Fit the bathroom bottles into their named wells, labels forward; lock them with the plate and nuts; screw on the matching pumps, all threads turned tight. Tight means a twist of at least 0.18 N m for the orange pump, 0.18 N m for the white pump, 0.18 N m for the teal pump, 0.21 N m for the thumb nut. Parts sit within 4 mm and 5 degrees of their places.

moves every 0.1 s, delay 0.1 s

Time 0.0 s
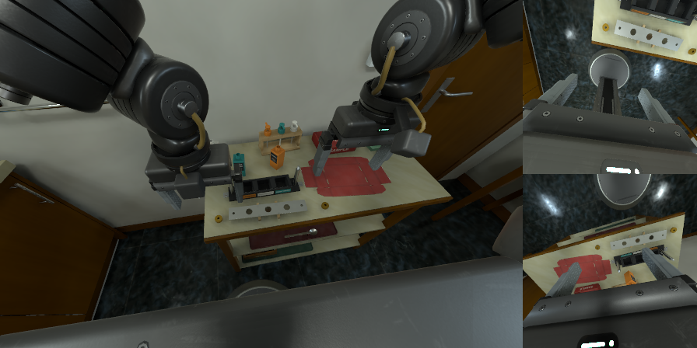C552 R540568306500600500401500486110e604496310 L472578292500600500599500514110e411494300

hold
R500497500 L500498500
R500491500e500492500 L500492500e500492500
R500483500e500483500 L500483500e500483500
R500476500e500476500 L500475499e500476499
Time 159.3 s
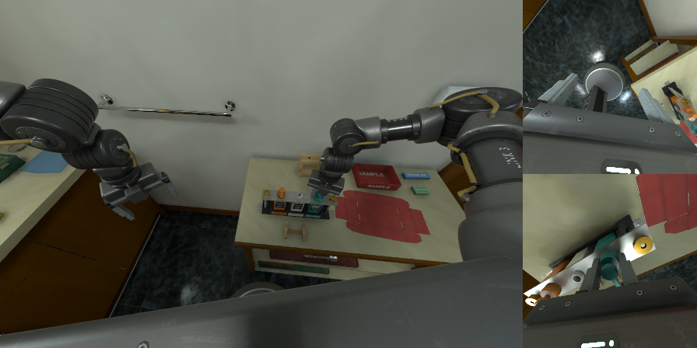C552 R554650338500600500592500461031e607553328 L422612309500600500581500559110e370519289

R500499500500509499500
R500499500500508499500
hold
R501499500500502500500
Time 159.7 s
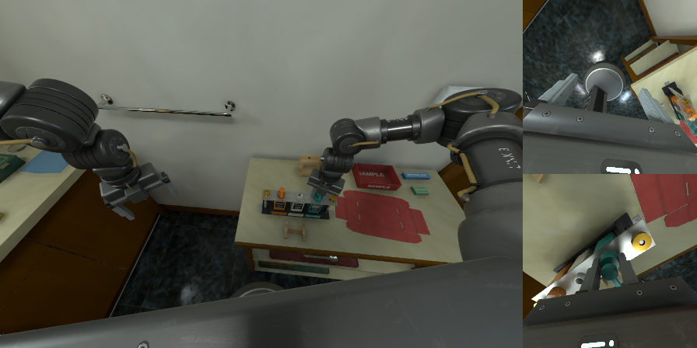C552 R554650338500600500587500451031e607554328 L422612309500600500581500559110e369519289

hold
hold
hold
R500499500500504499500
R500498500500508499500
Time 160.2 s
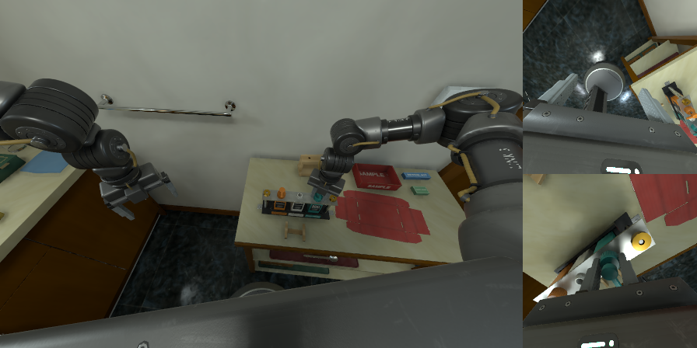C552 R554650338499600500587501451031e607554328 L422612309500600500581500559110e370519289

R500498500500510499500
R500498500500509500500
R500498500500506500500
hold
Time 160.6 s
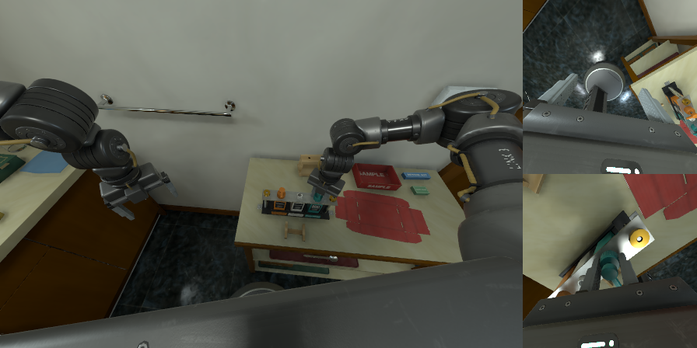C552 R554650338499600500581501441031e607554328 L422612309500600500581500559110e370519289

hold
hold
hold
R500498500500504499500
R500498500500507499500
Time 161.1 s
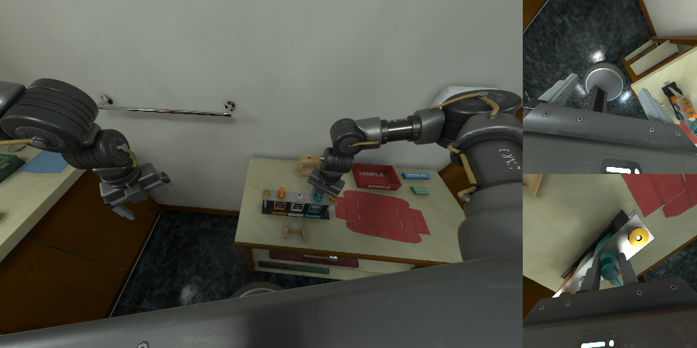C552 R554650338499600500580501439031e607554328 L422612309500600500581500559110e370519289

R501498500500509500500
R501498500500508500500
R501498500500506499500
hold
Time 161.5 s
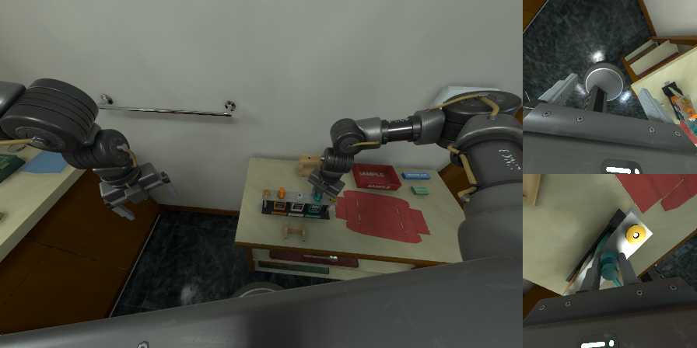C552 R554650338499600500572501431031e608555328 L422612309500600500581500559110e370519289

hold
hold
R500498500500505499500e497495502
R500498500500511499500
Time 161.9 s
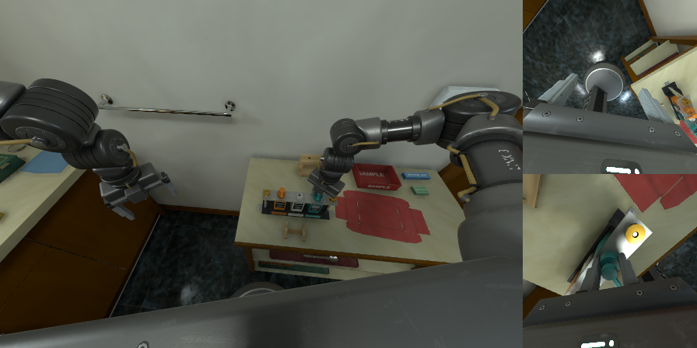C552 R554650338500600500571500430031e607555328 L422612309500600500581500559110e370519289

R501498500500515499500
R501498500500516499500
R501498500500516499500
R501498500500516499500
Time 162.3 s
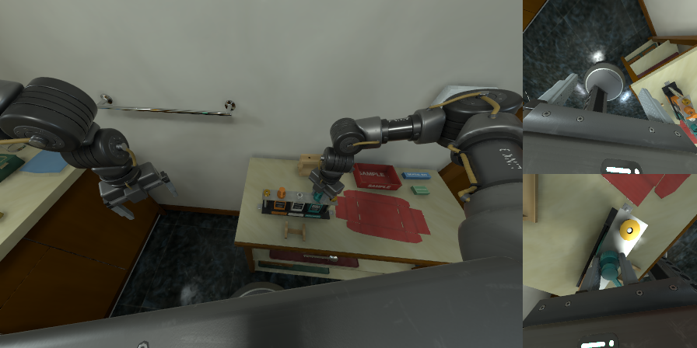C552 R554650338500600500556500417031e607554328 L422612309500600500581500559110e370519289

R501498500500516499500
R501498500500517499500
R501498500500517499500
R501498500500517499500
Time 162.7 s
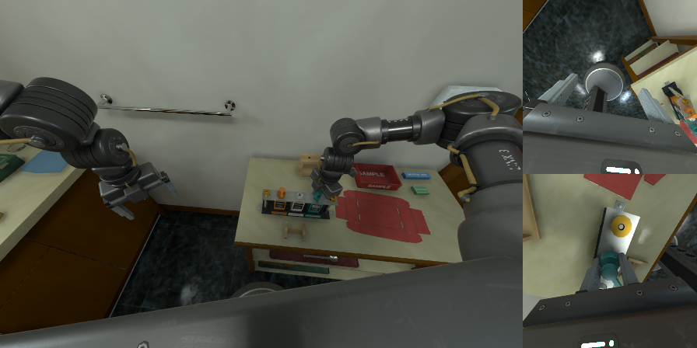C552 R554650338500600500536500407031e607555328 L422612309500600500581500559110e370519289

R501498500500516499500
R501498500500516500500
R501498500500516500500
R501498500500517499500
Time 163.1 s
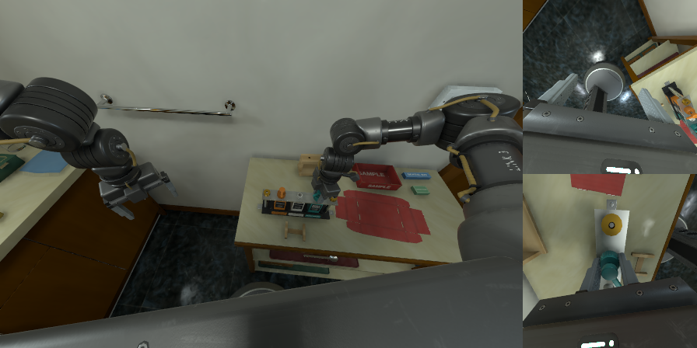C552 R554650338500600500515500401031e608556328 L422612309500600500581500559110e370519289

R501498500500517499500e499496501
R501498500500517500500
R501498500500516499500
R501498500500517499500
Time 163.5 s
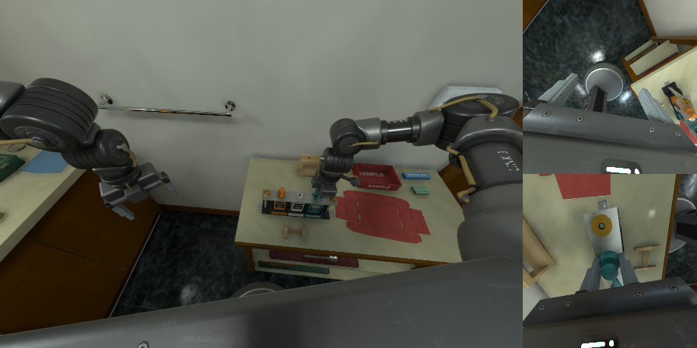C552 R554650338500600500492500400031e608556328 L422612309500600500581500559110e370519289

R501498500500517500500
R502498500500516500500
R502498500500516500500
R502498500500516500500
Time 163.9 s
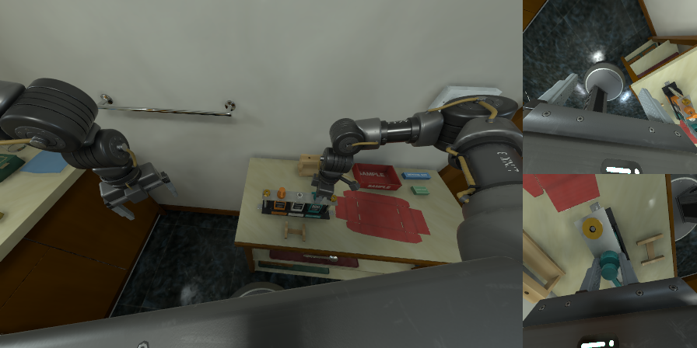C552 R554650338500600500471500404031e608557328 L422612309500600500581500559110e370519289

R502497500500517500500
R502497500500517500500
R502497500500517499500e497493502
R502497500500516499500e496487503
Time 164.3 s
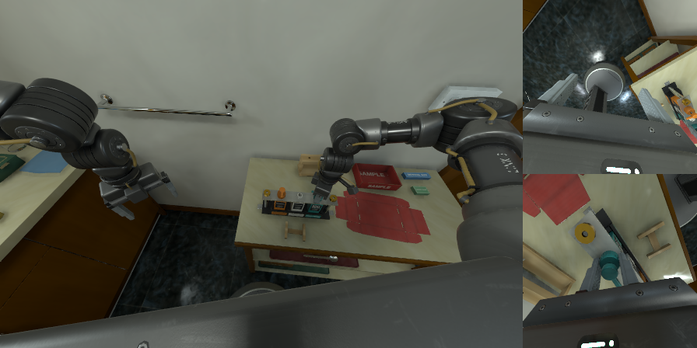C552 R554650338500600500450500414031e608557327 L422612309500600500581500559110e370519289

R502497500500516500500
R502497500500517500500
R502497499500517500500
R501500500500497500500
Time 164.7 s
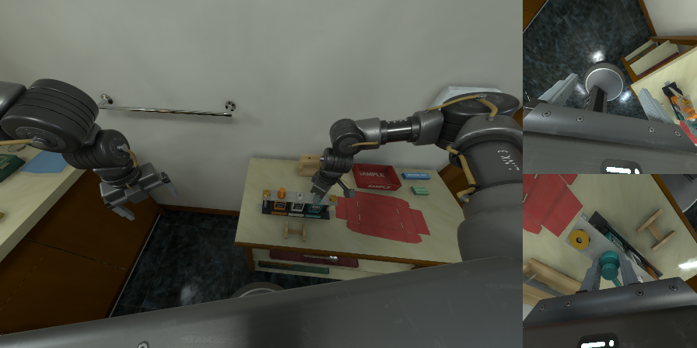C552 R554651338500600500433500426031e608555328 L422612309500600500581500559110e370519289

hold
hold
hold
hold
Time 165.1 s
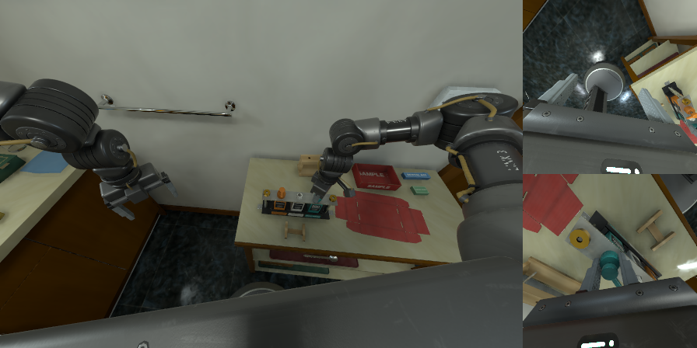C552 R554651339500600500436500423031e607556328 L422612309500600500581500559110e370519289

R501500500500502500500
R501499500500505500500
R501499500500505500500
hold
